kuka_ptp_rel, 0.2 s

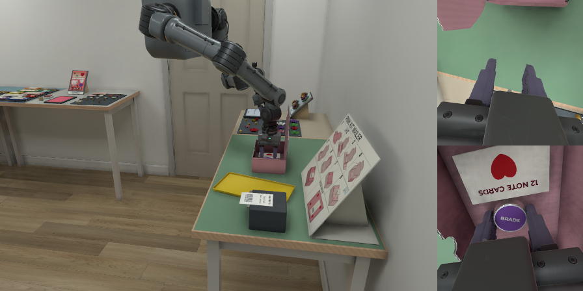R joints 72 7 -119 71 -56 -8 50, 448 -45 21, 0 0 -100, 96 29 0, 45. L joints 2 26 -49 124 66 -93 -94, 379 155 151, 35 -3 -94, -93 -15 -35, 40. Torso joints 648. Base. Camera 846 -1294 605, -42 83 -37, 89 45 -1

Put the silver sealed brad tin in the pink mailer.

R: PTP_REL {A1 -0.16, A2 0.02, A3 -0.07, A4 -0.08, A5 0.13, A6 -0.08, A7 -0.08}
R: GRIP(54.9)
